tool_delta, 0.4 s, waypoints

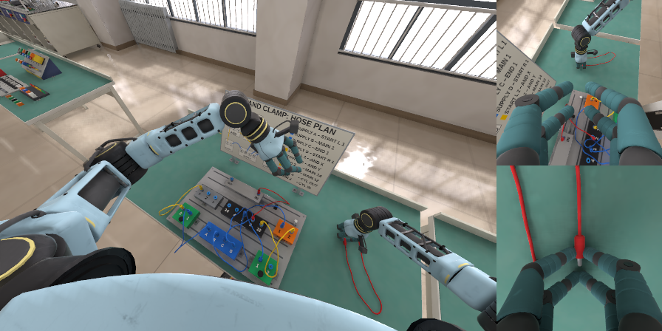R 422 765 184, 0 100 0, -99 0 17, 5, tips 19 -10 130, 19 12 130, -19 5 130, -19 -5 130. L 123 374 273, 68 71 -18, -26 0 -96, 14, tips 18 15 131, 19 -15 131, -19 -15 131, -19 15 131. Base. Camera 767, 0 81 59, 100 0 0

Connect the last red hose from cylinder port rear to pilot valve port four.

R500510448499503516495t500517491i500473485m500475483r500524485 L501500501500500500501t500500500i500500500m500500500r500500500 B500500500
